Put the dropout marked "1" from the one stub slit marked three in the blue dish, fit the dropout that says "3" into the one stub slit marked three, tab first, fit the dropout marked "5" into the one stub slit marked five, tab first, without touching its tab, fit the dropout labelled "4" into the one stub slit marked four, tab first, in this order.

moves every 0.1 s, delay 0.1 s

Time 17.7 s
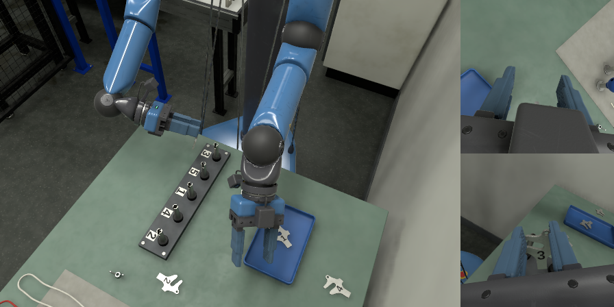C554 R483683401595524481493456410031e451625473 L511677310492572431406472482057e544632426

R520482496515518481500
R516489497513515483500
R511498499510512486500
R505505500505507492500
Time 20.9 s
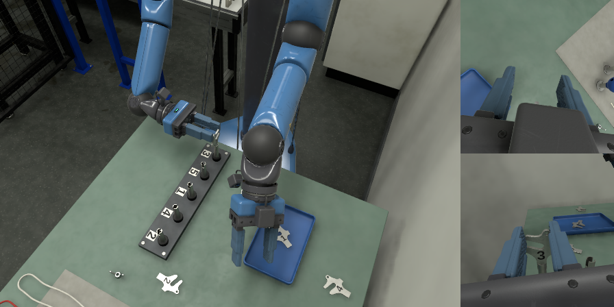C554 R492685398589500454454490412031e456628479 L511677310492572431406472482057e544632426

hold
hold
R500501501
R500501501501500500526
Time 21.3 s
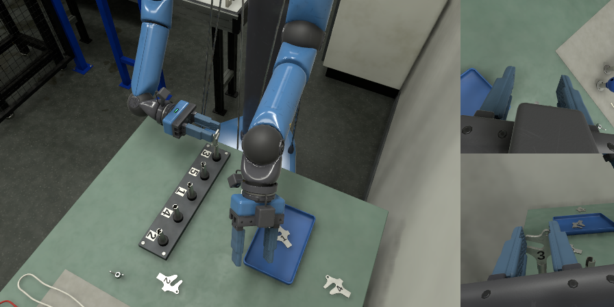C554 R492685398589499454454490412031e456627478 L511677310492572431406472482057e544632426

hold
hold
hold
hold
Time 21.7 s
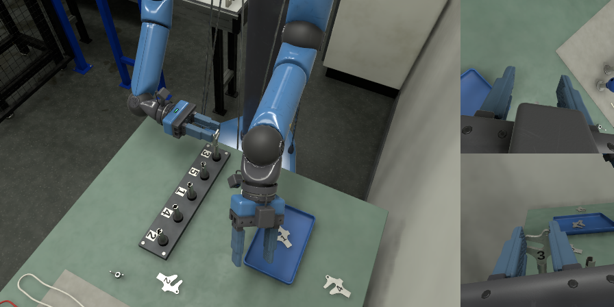C554 R492685399589499454454490412034e456628479 L511677310492572431406472482057e544632426

hold
hold
hold
R494497502 L500502504501502499500
R486495504499501500500 L500505510503505497500
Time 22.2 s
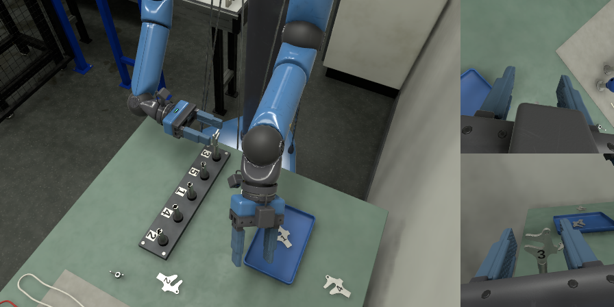C554 R492685399589500454454491411057e456628479 L511677310492572431406472482057e544632426

R473492504498504501500 L500510520506510495500
R460490502497507501500 L500515529508514492500
R450489497495511502500 L501518536510517490500
R445488493494513503500 L501521541512520489500
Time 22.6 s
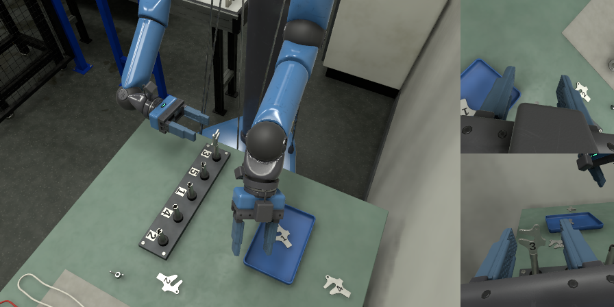C554 R481682400586500449449488415057e454630485 L511681318489578438402481494057e545633430

R443487493494514503500 L502521542513522489500
R443486495495514503500 L502521543514522489500
R443485497495514503500 L503522542513521489500
R442485498495513503500 L503522541512521490500
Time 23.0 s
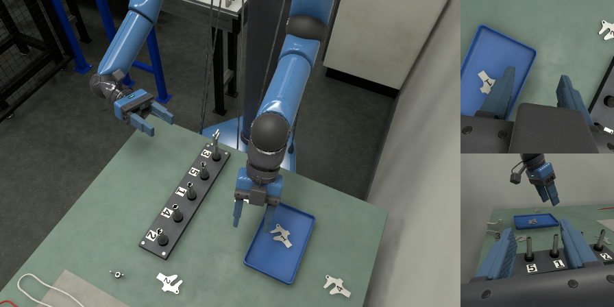C554 R456676398574499433434478428057e450630490 L512690337486590458403496524057e548634437

R442485497495514503500 L504521542513522491500
R442484496495514503500 L504520542513522491500
R444484497496514504500 L505517544513523490500
R448485498496513504500 L505513543513522490500
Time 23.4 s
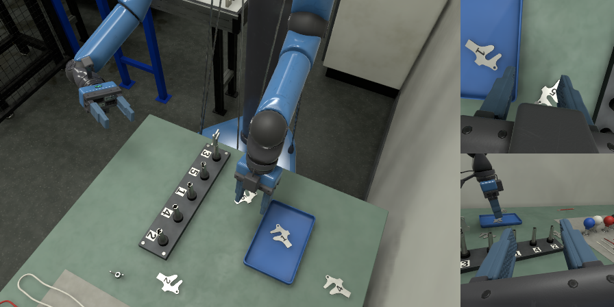C554 R430670397559496419422470445057e445630491 L514700356490597480416502555057e549634441

R454487499497512503500 L505514535512518492500
R461488500497510502500 L504517524509513495500
R472491500498507502500 L502516513505507497500
R482495499499505501500 L502513506502503499500
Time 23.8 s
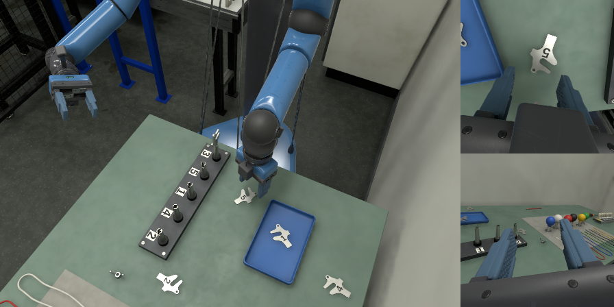C554 R410664397544495410416464461057e440628492 L516706371499600498435501576057e550634443

R492497499 L501507501
hold
L500500500
hold
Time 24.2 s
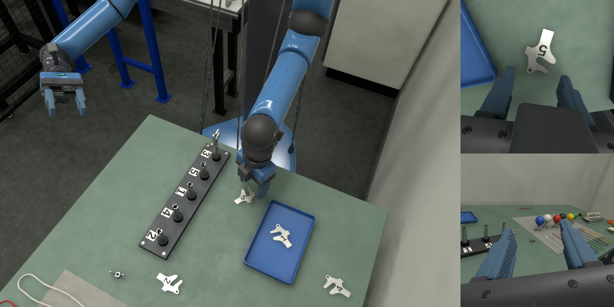C554 R405662397540494409414463465057e438628492 L517710372500600500437500578057e550634443

L500501501
R500500500 L500505501
L500509500
L500511500
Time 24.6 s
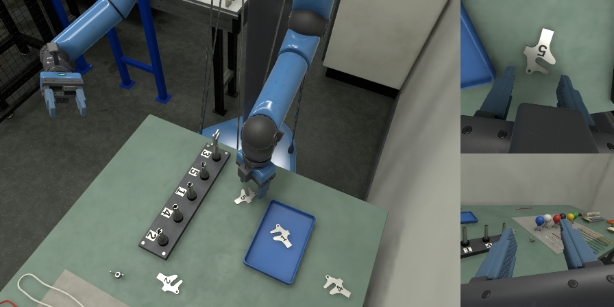C554 R405663397540494409414463465057e439628492 L517712373500600500437500578057e550634443

L500511500
L500508500
L500505500
L500503500
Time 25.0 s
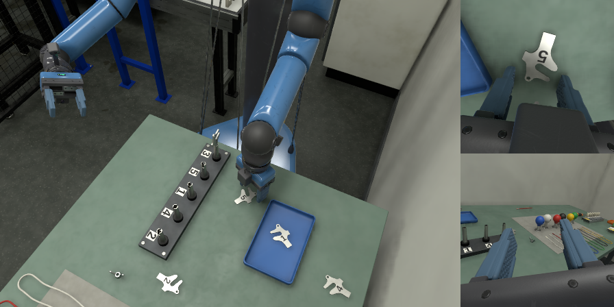C554 R405663397540494409414463465057e438628492 L517716373500600500437500578057e549634442

L500502500
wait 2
L500500500500500500460
L500500500500500500460
L500500500500500500460
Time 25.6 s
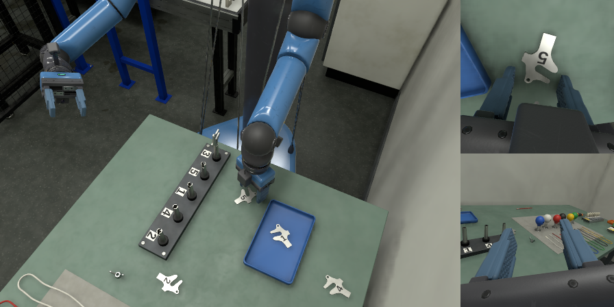C554 R405663397540494409414463465057e438628492 L517717373500600500437500578057e549634442

hold
L501500500500500500460
L501500500500500500467
hold
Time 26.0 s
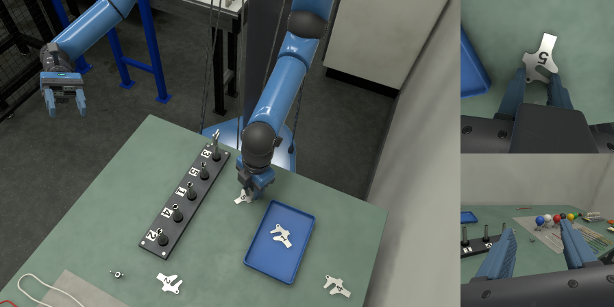C554 R405663397540494409414463465057e438628492 L517717372500600500437500578031e549634442

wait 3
L500496500500499500500
L499491501502498500500
L496485503506493502500
L492481506511488504500
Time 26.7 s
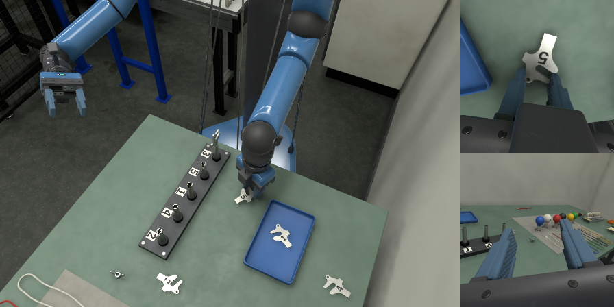C554 R405663397540494409414463465057e438628492 L517715373500600501436499577031e549634442

L489484508515483506500
L486488509518480507500
L485489508520478507500
L486488508521478507500
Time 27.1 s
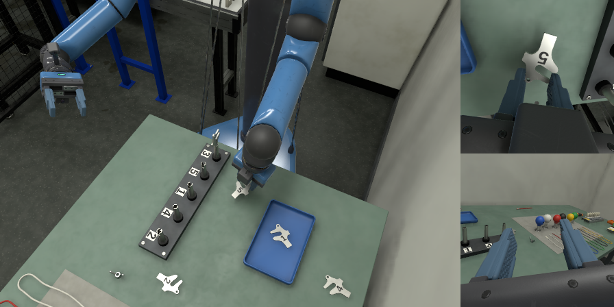C554 R405662397540494409414463465057e438628492 L512708376489597521420479557031e547634436

L486485508521479507500
L486483507520479507500
L485481507520478507500
L485481508520478507500
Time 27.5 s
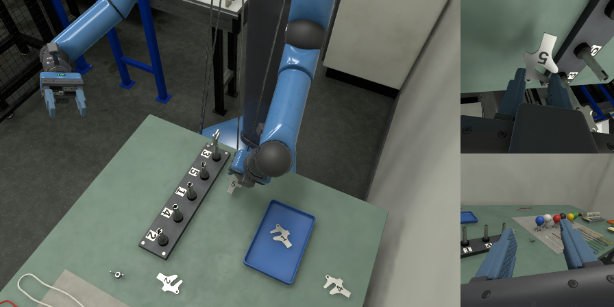C554 R405663397540494409414463465057e438628492 L506702379469585543411458518031e546632428

L484481507519478507500
L484481506520479507500
L485482506521480507500
L486482504521480507500
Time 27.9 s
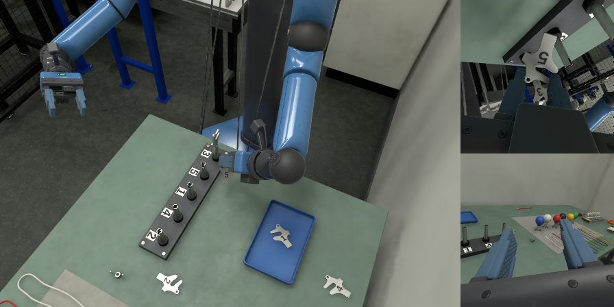C554 R405663397540494409414463465057e438628492 L499694383445566552417451474031e547632427

L487482503522480507500
L489483501522481508500
L489484500522481508500
L489484499522480507500
